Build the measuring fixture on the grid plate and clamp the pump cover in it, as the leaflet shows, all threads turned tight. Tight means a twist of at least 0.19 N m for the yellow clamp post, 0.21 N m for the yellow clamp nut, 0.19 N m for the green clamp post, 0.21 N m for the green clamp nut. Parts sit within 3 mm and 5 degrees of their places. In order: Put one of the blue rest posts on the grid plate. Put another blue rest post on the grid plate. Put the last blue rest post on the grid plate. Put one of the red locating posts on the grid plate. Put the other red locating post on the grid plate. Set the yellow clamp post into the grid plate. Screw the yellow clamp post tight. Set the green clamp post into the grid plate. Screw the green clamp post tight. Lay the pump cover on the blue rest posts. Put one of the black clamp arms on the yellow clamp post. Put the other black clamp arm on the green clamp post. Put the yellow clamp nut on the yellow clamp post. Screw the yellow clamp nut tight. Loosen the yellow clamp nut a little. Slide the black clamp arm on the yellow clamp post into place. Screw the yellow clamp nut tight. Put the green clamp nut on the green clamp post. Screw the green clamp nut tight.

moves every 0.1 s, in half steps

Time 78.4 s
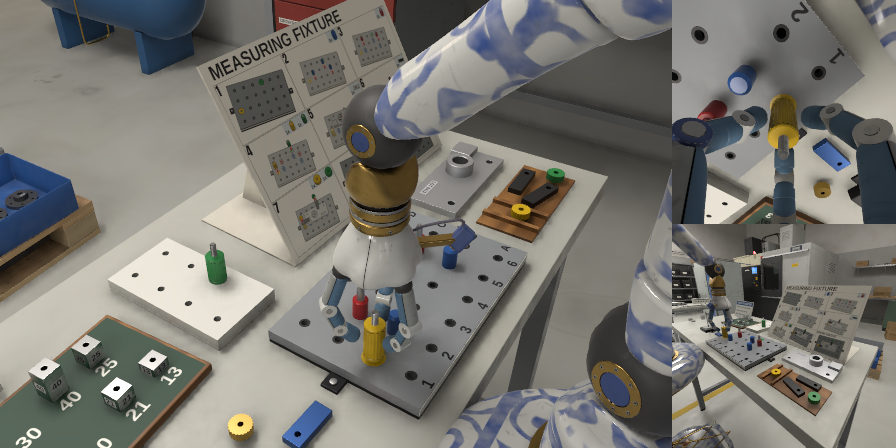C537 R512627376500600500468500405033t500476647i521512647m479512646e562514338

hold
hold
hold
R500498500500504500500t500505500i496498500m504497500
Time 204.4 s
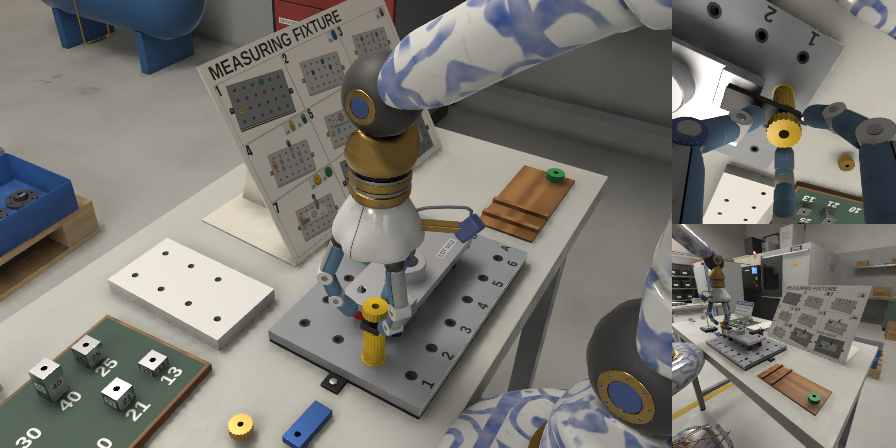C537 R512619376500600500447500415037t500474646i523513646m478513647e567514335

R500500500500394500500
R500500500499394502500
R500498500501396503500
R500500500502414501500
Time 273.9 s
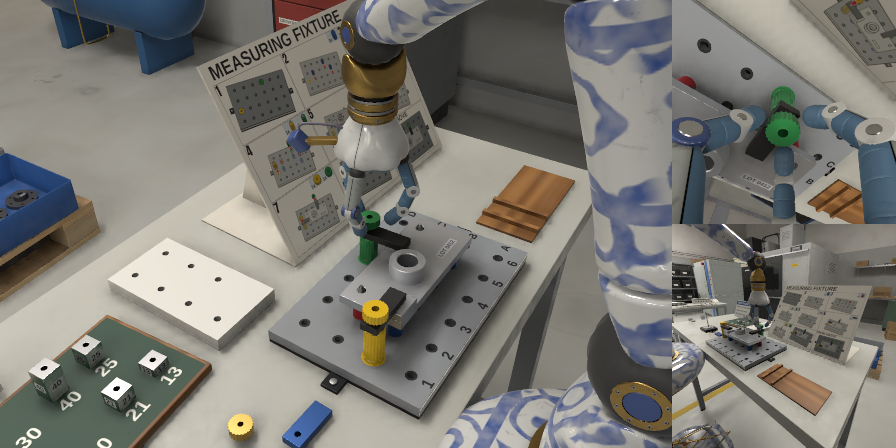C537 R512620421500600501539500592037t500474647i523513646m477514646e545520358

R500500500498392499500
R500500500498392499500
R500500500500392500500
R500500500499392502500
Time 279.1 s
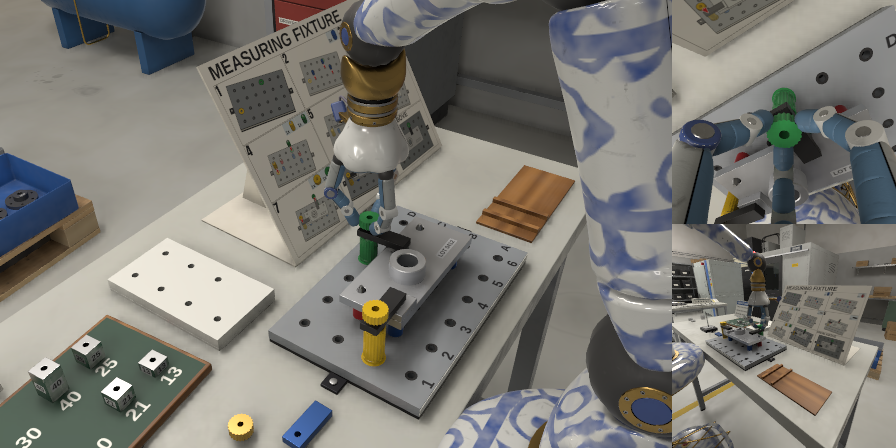C537 R512621421500600500598500482022t500482646i516509646m483509646e542520357

R501496503500612500500i477484484
R501496503501608498500
R502496501501588498500
R502496501502562501500
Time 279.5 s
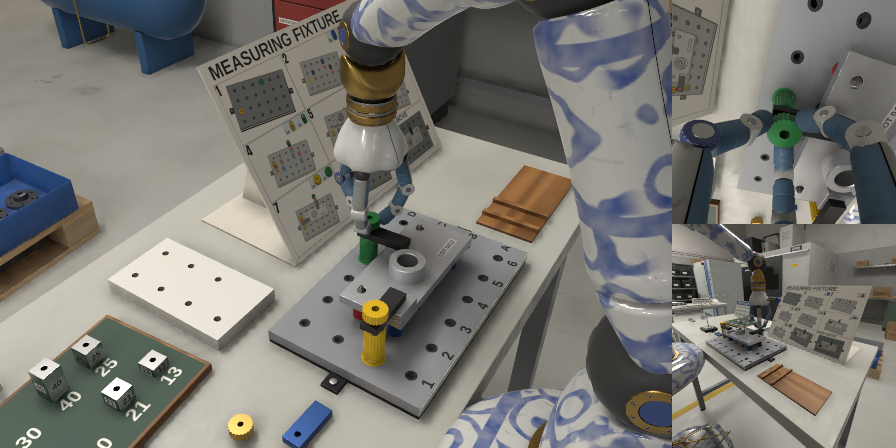C537 R512621421500600500563500423022t500482646i517509646m483509646e539521355

R502496501502534501500t500520490i480486487m521486487
Rt500521489i478485486m523485485
Rt500522488i477484484m524484484
hold
Rt500517492i482487489m518488489
R499496502500496500500t500506498i494496497m507496497
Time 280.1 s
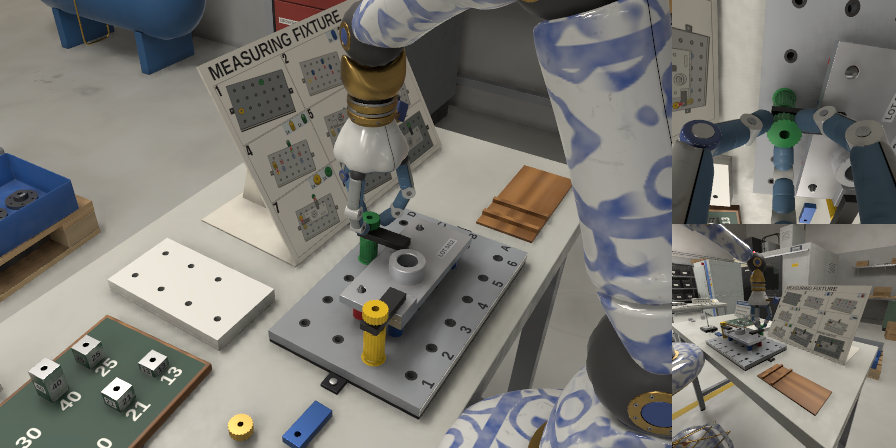C537 R512621421500600500555500417022t500482646i517509646m483509646e539521355

R499496502500488500500t500499500i501500500m499500500
R502498501500470500500t500499500i501500500m499500500
R502498501500450500500t500498500i501500500m499501500
R500500500498426499500t500498499i502501499m499501499
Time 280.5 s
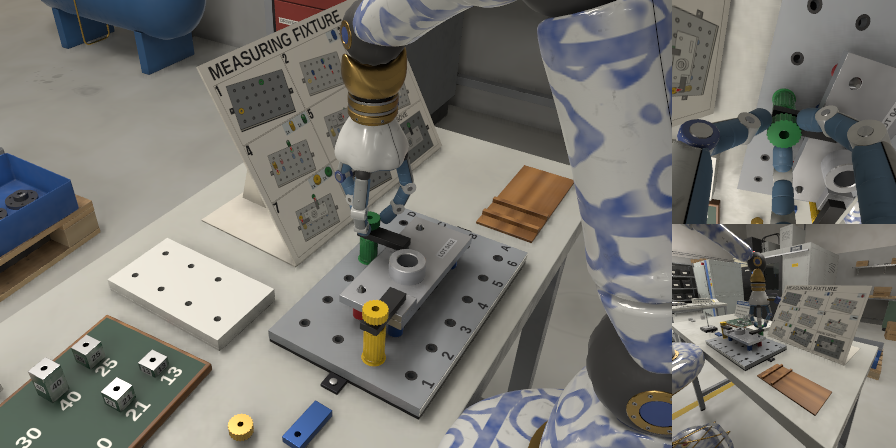C537 R512621422500600500571500430027t500479647i518511646m480510647e540521355

R500500500498406499500t500494499i505503499m497503499
R500500500500396500500t500495500i504502500m497503500
R501500498500394500500
R501500498500394500500m499501500
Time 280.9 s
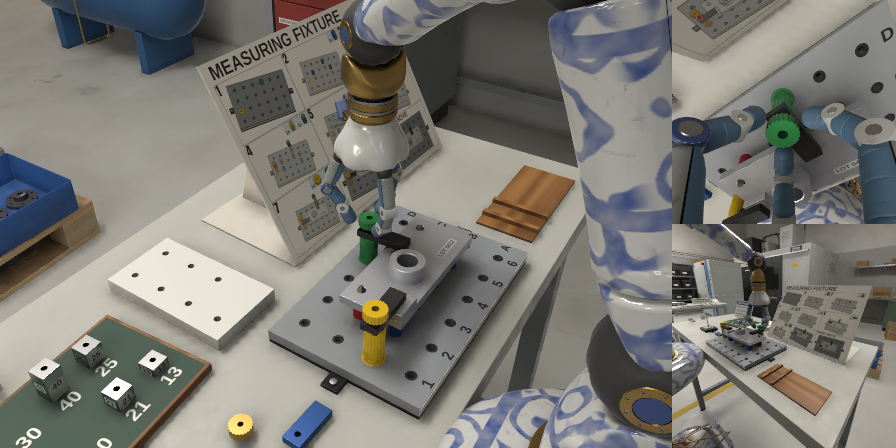C537 R512621421500600500600500496036t500474647i522513646m477513646e542520357

R500500500500394500500
R500500500498394499500
R500500500498394499500
R500500500499394502500
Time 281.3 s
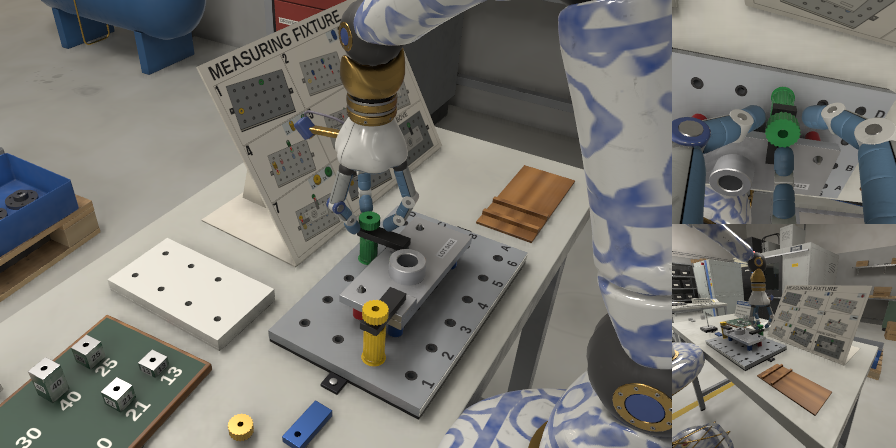C537 R512621421501600500574499567037t500474647i522513646m477513646e544520358

R500500500499394502500
R500500500500392500500
R500500500500392500500
R500498500498394499500
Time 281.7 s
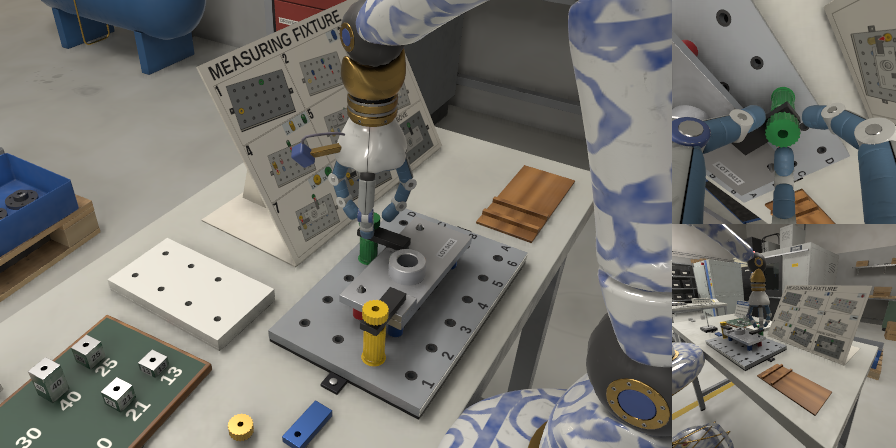C537 R512621421500600501514499599037t500474647i522513646m477513646e546520359

R500498500498394499500
R500500500500394500500
R502500501499394502500
R500500500499392502500
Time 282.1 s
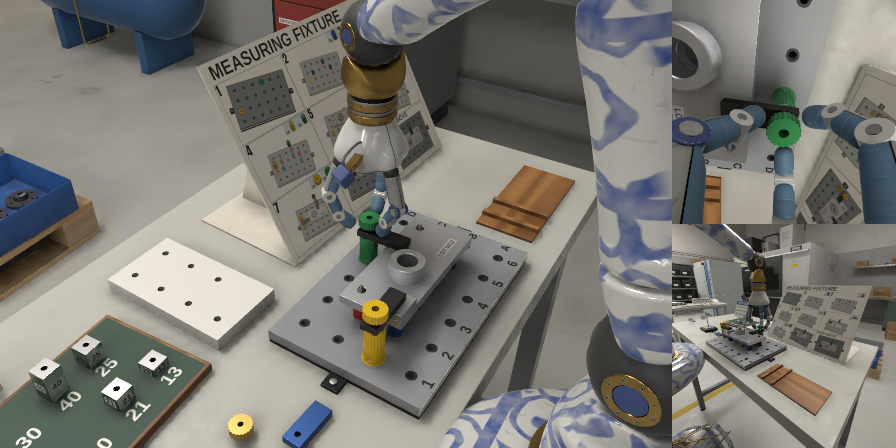C537 R512621421500600500433500574037t500474647i522513646m477513646e548520361

R500500500500394500500
R500500500500394500500
R500500500500394500500
R500500500500394500500
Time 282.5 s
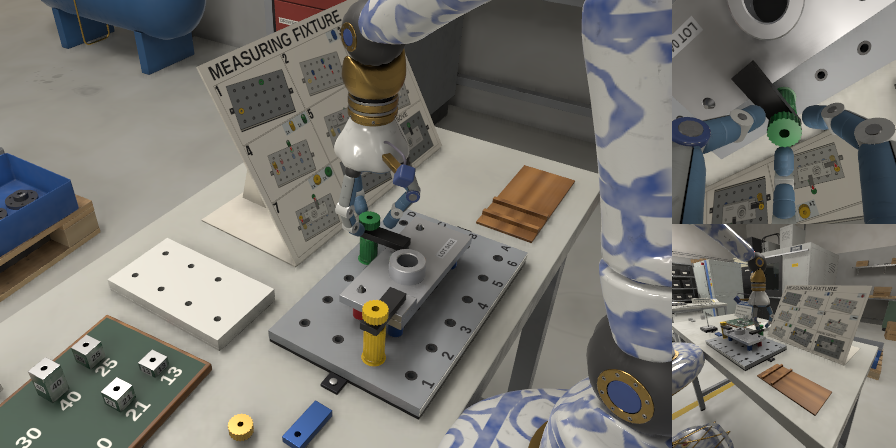C537 R512621421500600500400500505037t500474647i522513646m477513646e550520362

R500498500500394500500
R500498500500392500500
R500500500499394502500e500500500
R500500500499394502500
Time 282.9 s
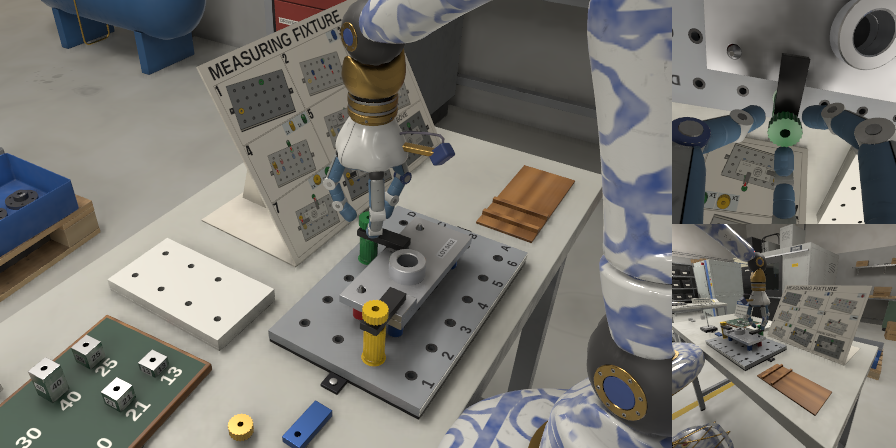C537 R512621421500600500426500433037t500474647i522513646m477513646e551519362

R500500500500394500500
R500500500500394500500
R500500500500398500500
R500500500500414500500
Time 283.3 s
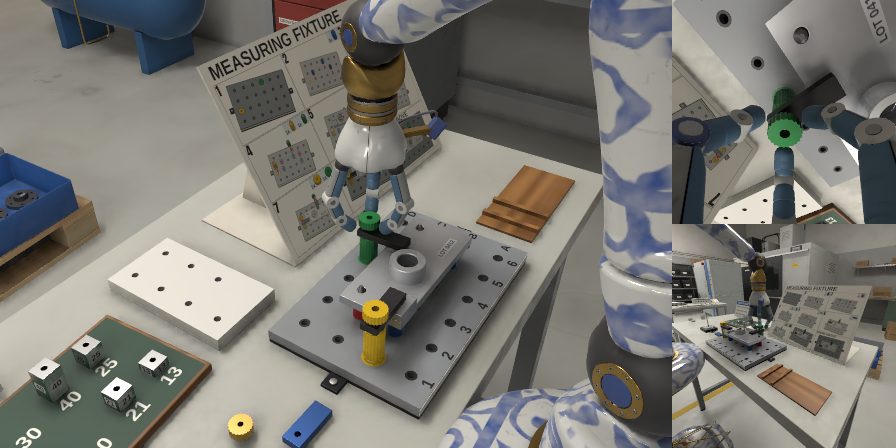C537 R512621421500600500494500400037t500474647i522513646m477513646e552520363

R500500500499438502500
R500500500499466502500
hold
hold
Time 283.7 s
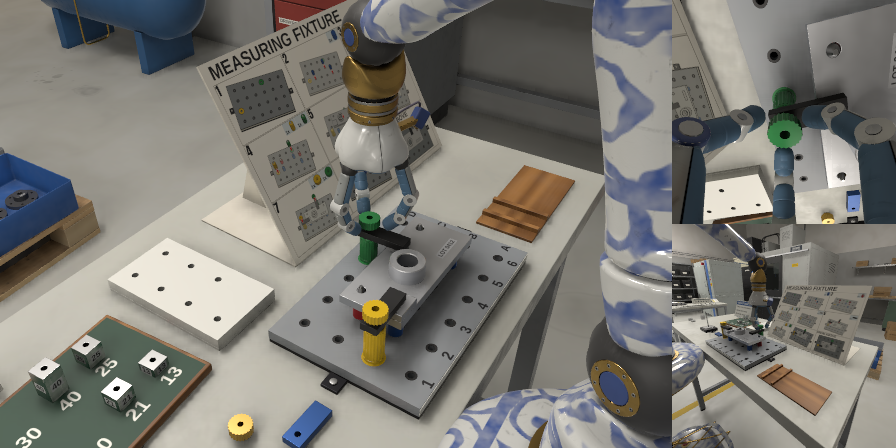C537 R512621422500600500523500403037t500474647i522513646m477513646e552520364

R500498500500504500500t500503500i499499501m501499501
R500498500500508500500t500505500i497498501m503498501
R500500500500520500500t500505500i496498500m504498500
R500500500500536500500t500505500i495497500m505497500
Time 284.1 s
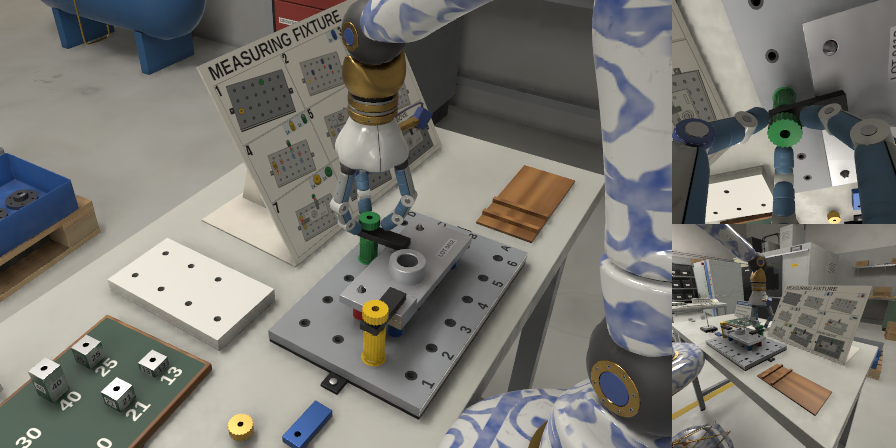C537 R512621422500600500516500401030t500478647i520511647m479512647e552520364

R500500500501556498500t500505500i495497500m505497500
R500500500501574498500t500503500i499500500m505497500
R501500498500590500500t500504498i494498497m505497497
R501500498500602500500t500512494i483492491m514491492
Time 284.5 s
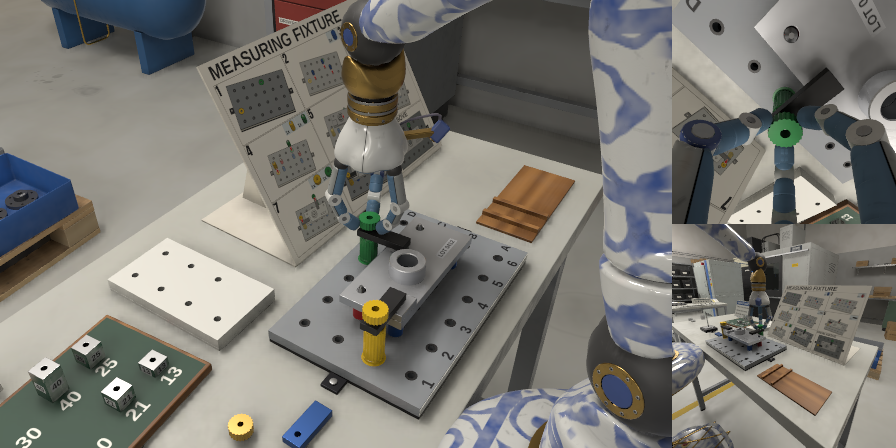C537 R512621422500600500465500406025t500480647i519510647m482511647e551519363

R500500500501606498500t500520489i474487484m523486485
R500500500501608498500t500522488i473485483m526485483
R500498500500608500500
R500498500500608500500
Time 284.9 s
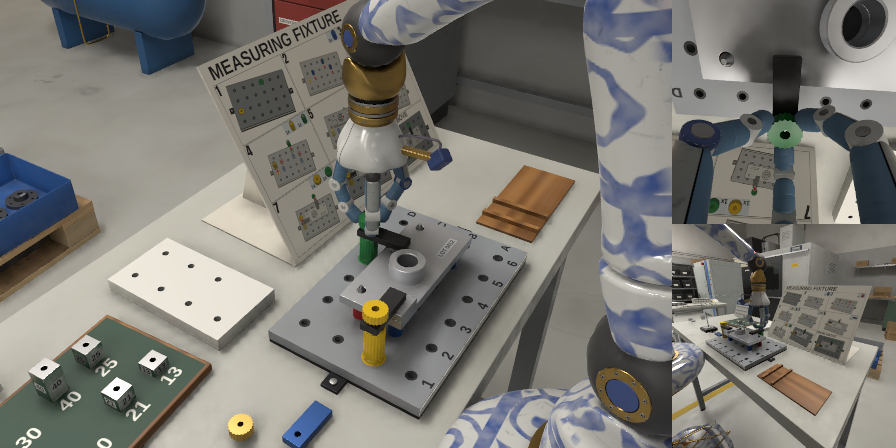C537 R512621421500600500409500459022t500482646i517509646m483510646e550520362

R500498500500608500500i474486483
R500498500500608500500
R499498502500608500500
R499498502500608500500
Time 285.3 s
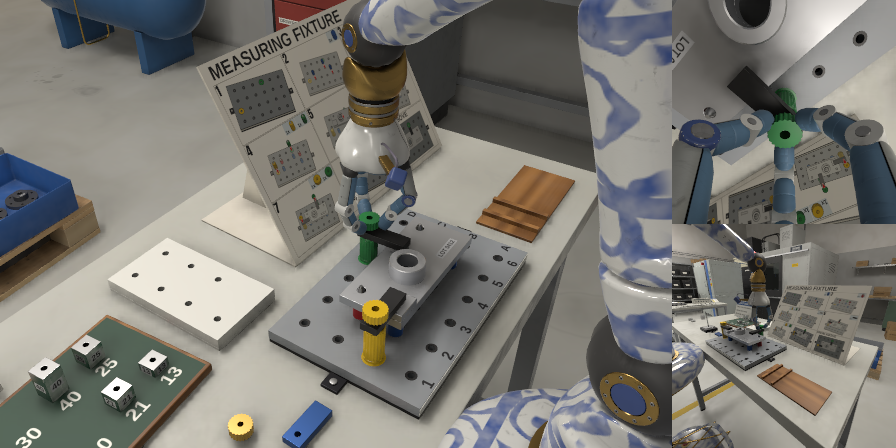C537 R512621421500600500404500526022t500482646i517509646m483510646e548520361

R499498502500610500500
R499498502500610500500
R499498502501608498500
R499498502501608498500
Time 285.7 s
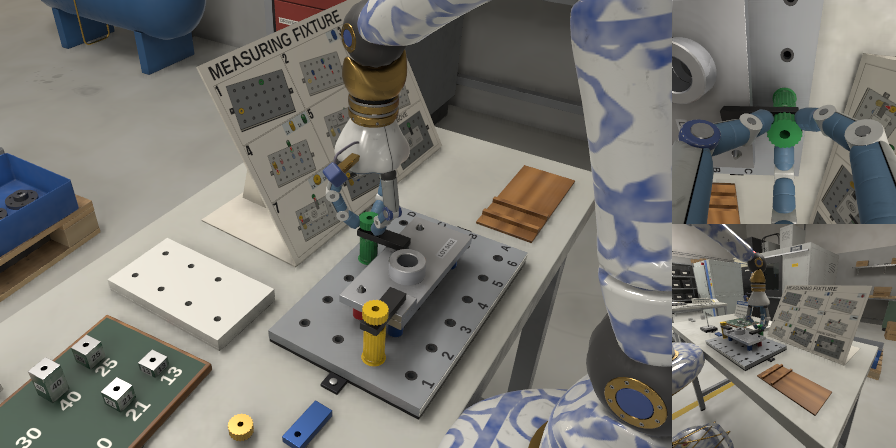C537 R512621421500600500460500592022t500482646i517509646m483510646e546520360

R499498502500610500500
R499498502502608501500
R499498502502608501500
R501498503500608500500
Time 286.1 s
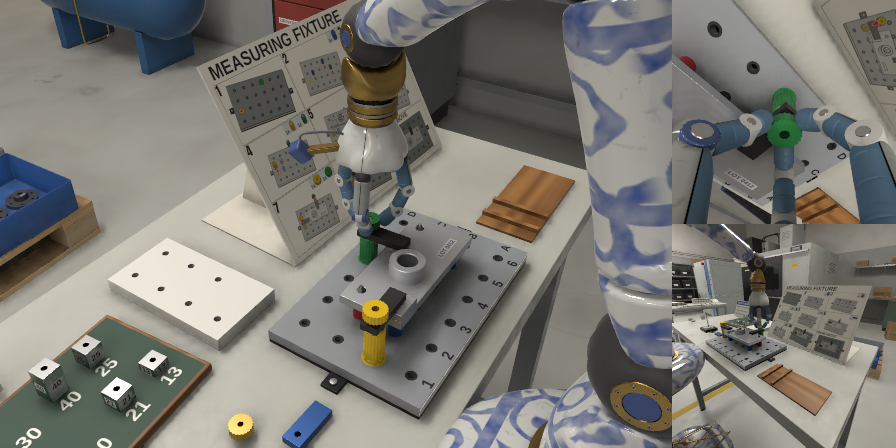C537 R512621421500600500538500592022t500482646i517509646m483510646e545520358

R501498503500608500500
R501498503501610498500
R501496503501608498500
R501496503500608500500
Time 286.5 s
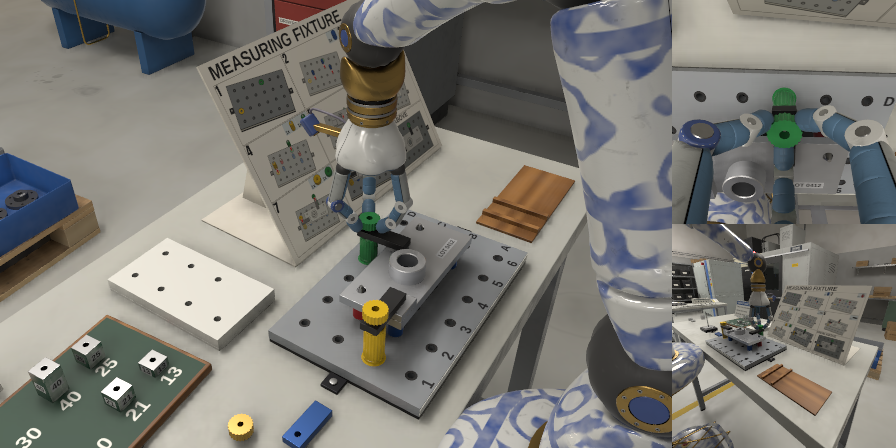C537 R512621421500600500593500537022t500482646i517509646m483509646e542520357

R501498503502608501500
R501496503503608499500
R501496503501608498500
R501496503500604500500
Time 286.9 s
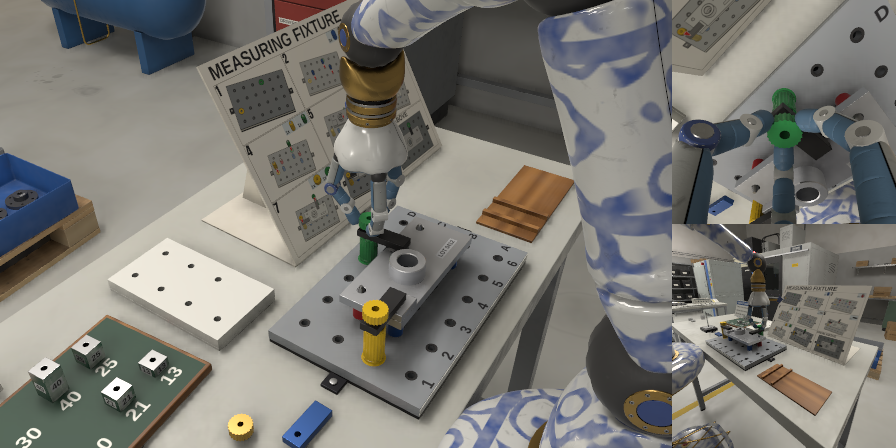C537 R512621421500600500592500460022t500482646i517509646m483510646e539521356

R502496501502586501500
R502496501502562501500
R502496501500534500500
R502496501500512500500t500518491i478487487m522487486
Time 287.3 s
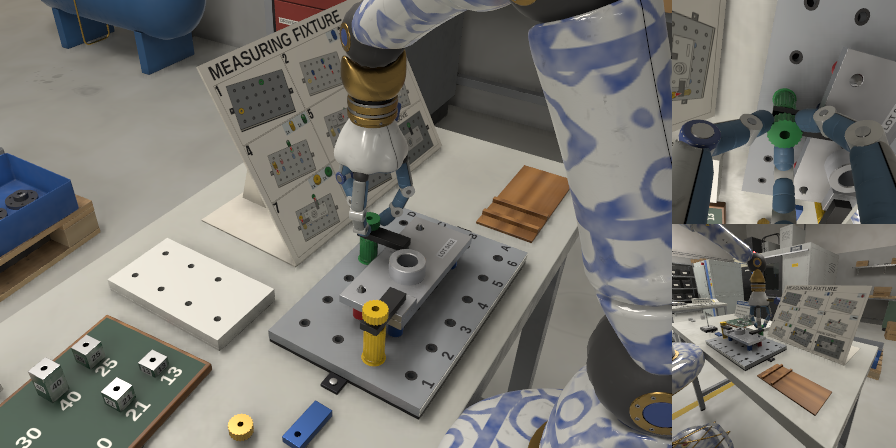C537 R512621421500600500563500422022t500482646i517509646m483510646e538521355

Rt500520490i476486485m524486485
Rt500521489i475485484m525485483
Rt500516492i480488488m520488488
R502496501500496500500t500505498i493496497m507496497
R502496501500488500500t500499500i501500500m499500500
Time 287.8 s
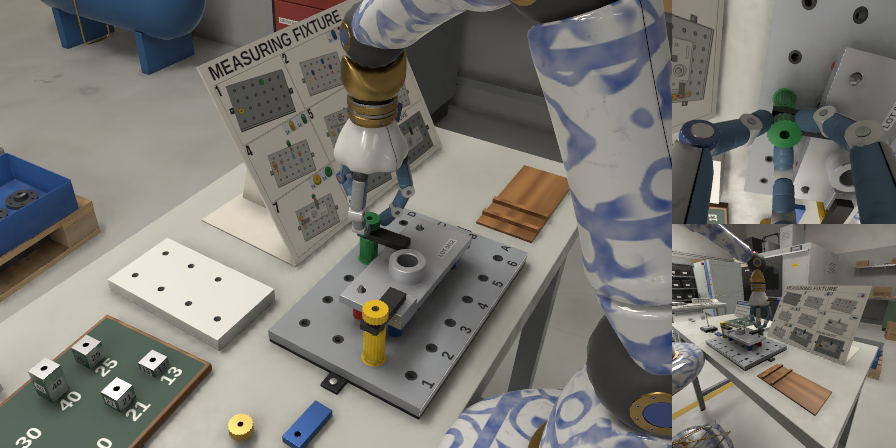C537 R512621421500600500563500422023t500481646i517509646m482510646e538521354

R500496500500472500500t500499500i501501500m499501500
R500498500501452498500t500499500i502501500
R500500500500422500500t500498500i502501500m499501500
R500500500498400499500t500495500i504502500m497503500
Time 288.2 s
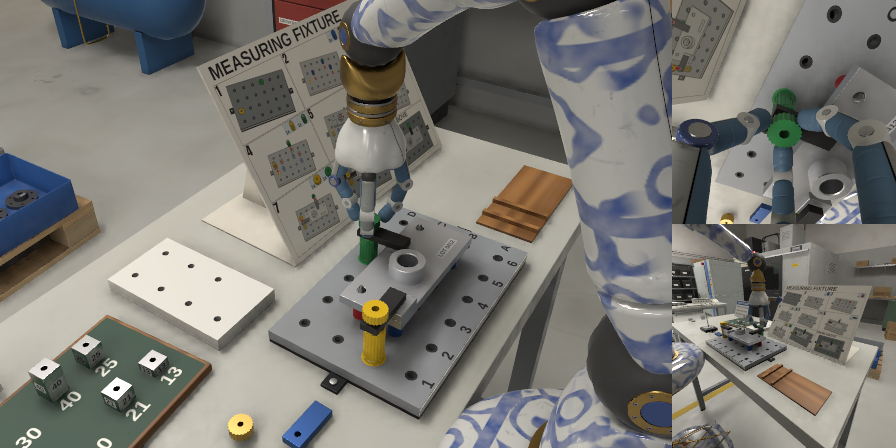C537 R512621421500600500586500449028t500479647i519511647m480511647e539521355

R500500500498390499500t500495500i504502500m496503500
R500500500500390500500m498502500
R500500500500388500500
R501500498498388499500
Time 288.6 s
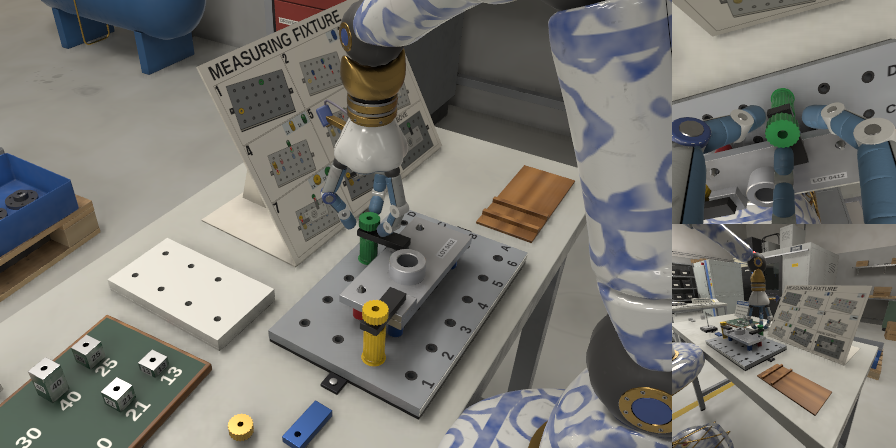C537 R512621421500600500596500527037t500474647i523513647m477513647e542520357

R500500500497386501500
R500500500499386502500
R500500500499388502500
R500500500500388500500
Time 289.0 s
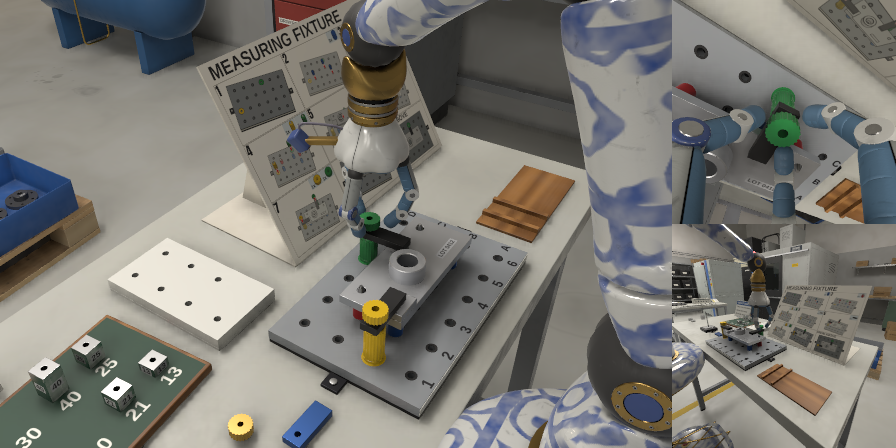C537 R512621421500600500545500589037t500474647i523513647m477513647e545520359

R500500500500388500500
R500500500500388500500
R500500500500388500500
R500500500498388499500
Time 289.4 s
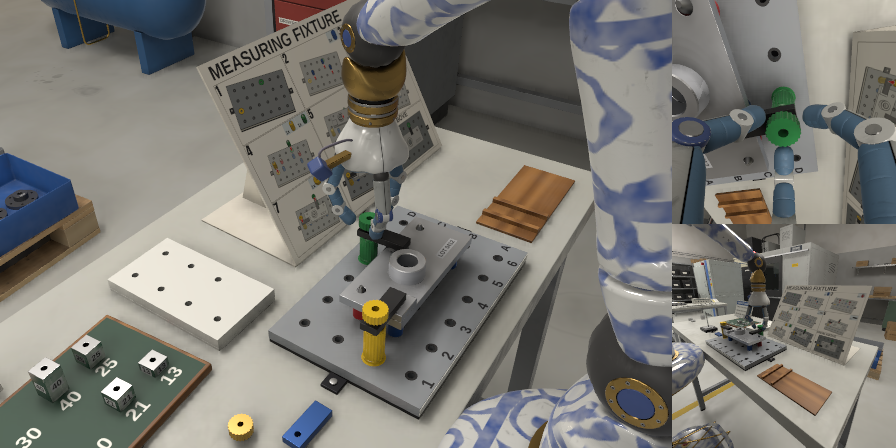C537 R512621421500600500474500597037t500474647i523513647m477513647e547520360

R500500500498388499500
R500500500499388502500
R500498500499388502500
R500498500500388500500
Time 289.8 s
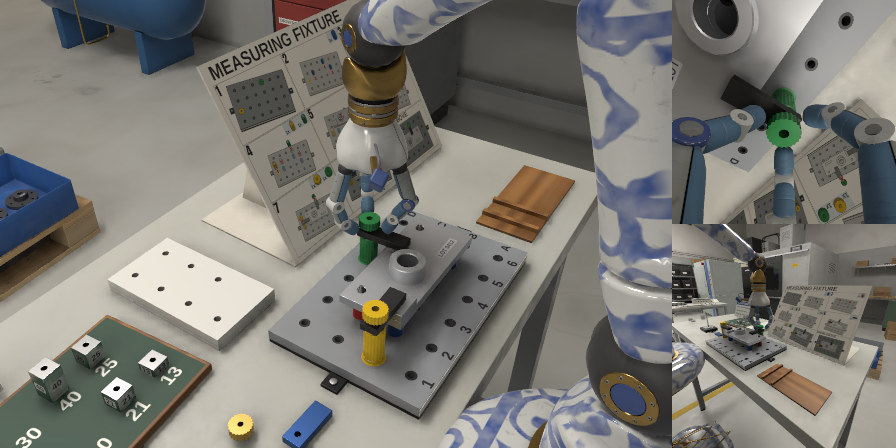C537 R512621421500600500407500537037t500474647i523513647m477513647e548520361

R500500500500388500500
R500500500500388500500
R500500500499388502500
R500500500499388502500
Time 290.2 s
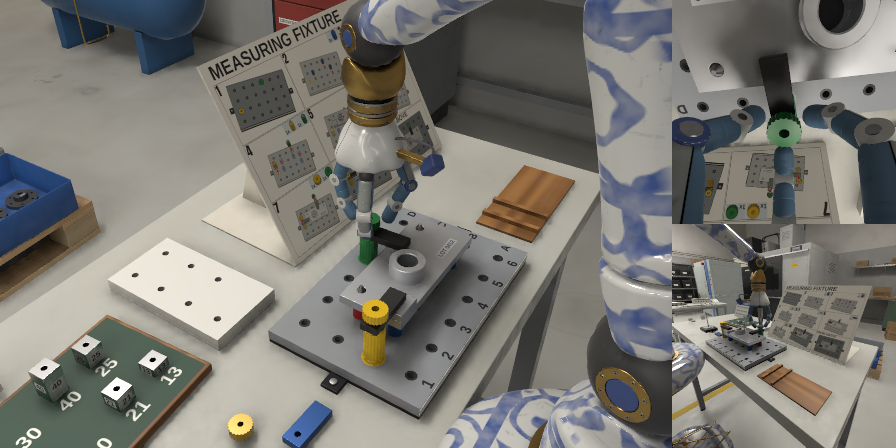C537 R512621421500600500410500457037t500474647i523513647m477513647e550520362

R502500501500388500500
R500498500500388500500
R498498499499388502500
R500500500501392503500
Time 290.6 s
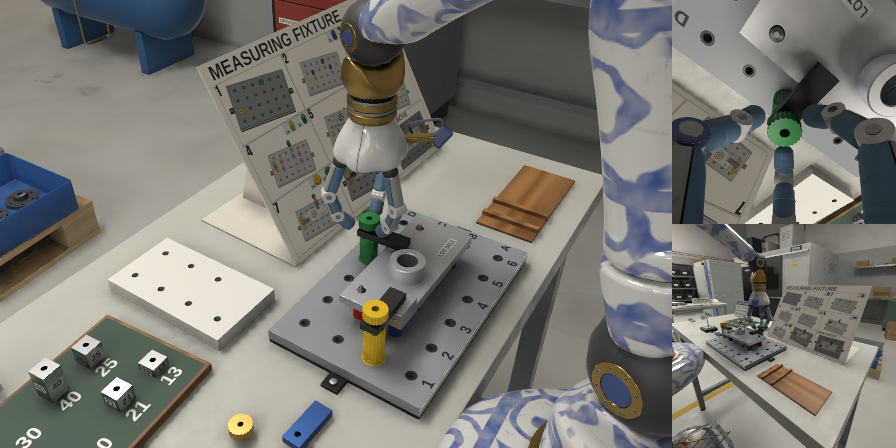C537 R512621421500600499470500405037t500474647i523513647m477513647e552520364

R502500501502410501500
R500500500500436500500
R498500499500466500500
R500500500
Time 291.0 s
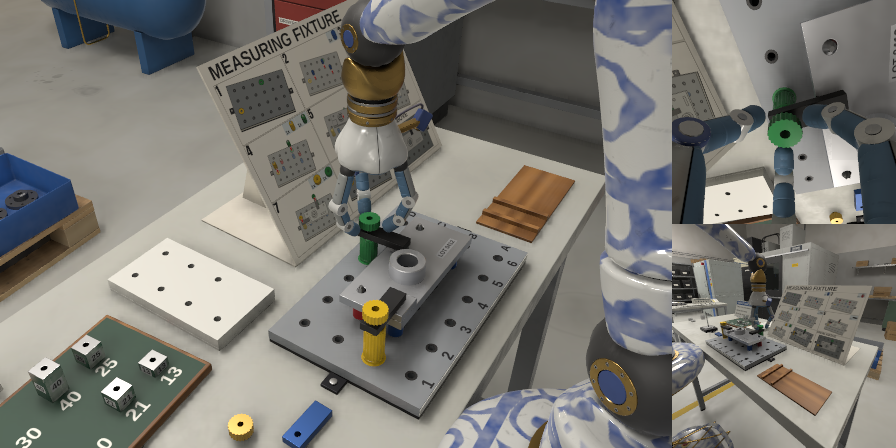C537 R512621422500600500519500402037t500474647i523513647m477513647e553520364

hold
R500500500500500500500
hold
Rt500503500i497499500m503498500
R500498500500504500500t500506500i495498500m505497500
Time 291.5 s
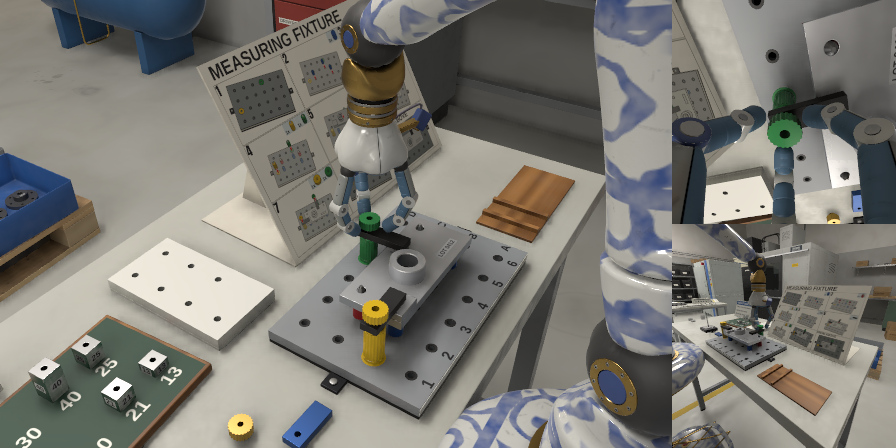C537 R512621421500600500519500402034t500475647i522513647m478512647e553520364

R502498501500510500500m505497500
R502500501500520500500t500506500i495497500m505497500
R500500500500534500500t500506500i496497500m505497500
R500500500500554500500t500501499i499499499m502499499
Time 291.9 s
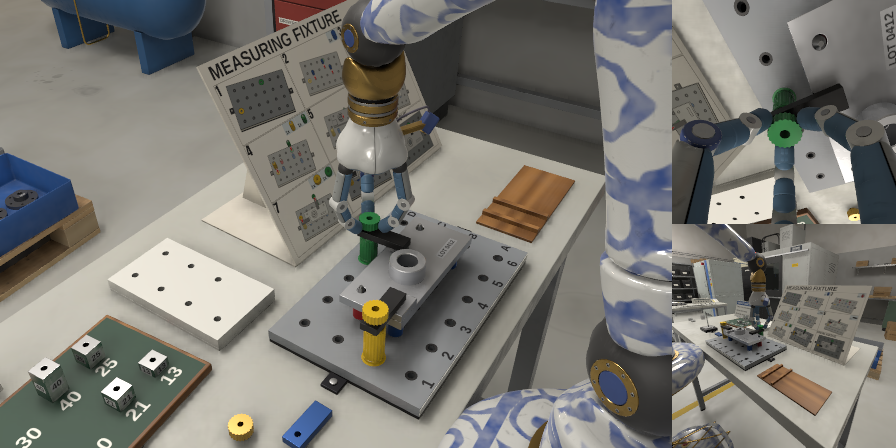C537 R512621422500600500500500400025t500480648i519510647m482511648e552520364

R500500500500574500500t500509495i489494494m512493493
R500500500500590500500t500517491i479489487m521487487
R500500500500602500500t500522488i473485482m526483482
R500500500499608497500
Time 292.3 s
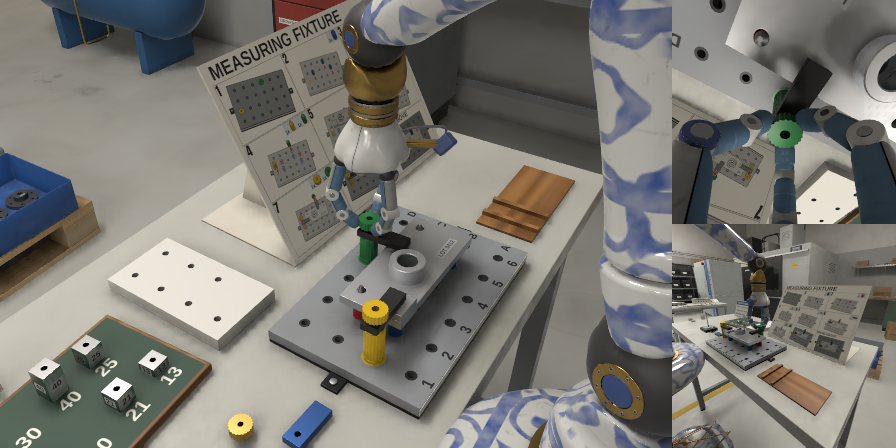C537 R512621422500600500437500422022t500482646i517510646m484510646e551520363

R500498500499608497500i474486484
R500498500500608500500
R500498500500606500500
R500498500500606500500
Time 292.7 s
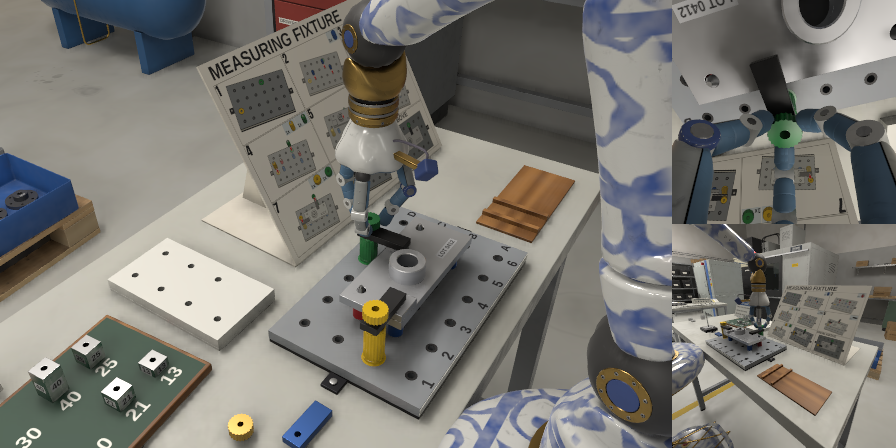C537 R512621421500600500401500489022t500482646i517510646m484510646e550520362

R500498500501608498500
R500498500501608498500
R499498502500606500500
R499498502500608500500
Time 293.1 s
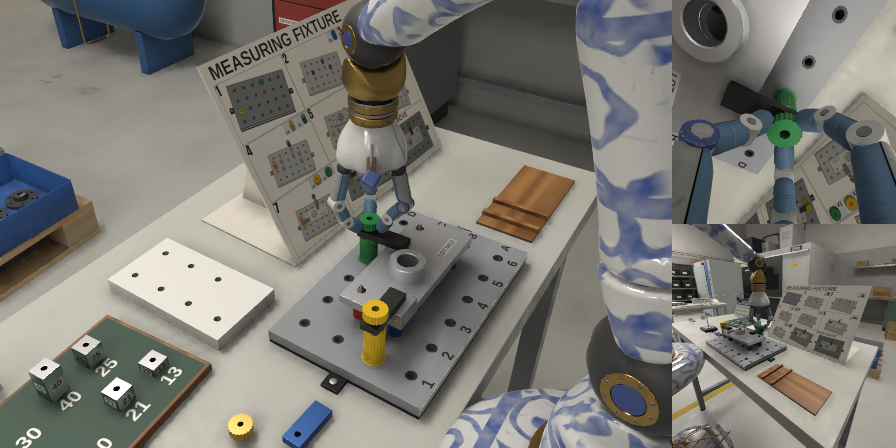C537 R512621421500600500417500555022t500482646i517510646m484510646e548520361

R499498502500608500500
R499498502500608500500
R499498502500606500500
R499498502501608498500
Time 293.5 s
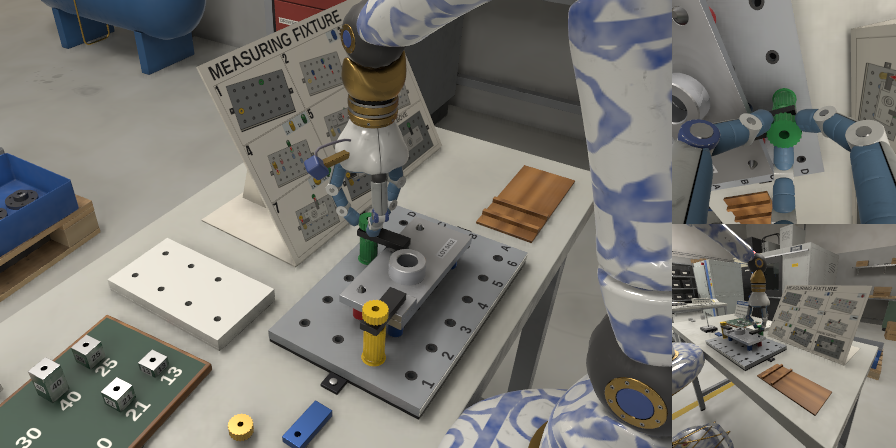C537 R512621421500600499480500598022t500481646i517509646m483509646e546520360

R499498502503608499500
R499498502502608501500
R501498503500608500500
R501498503500608500500
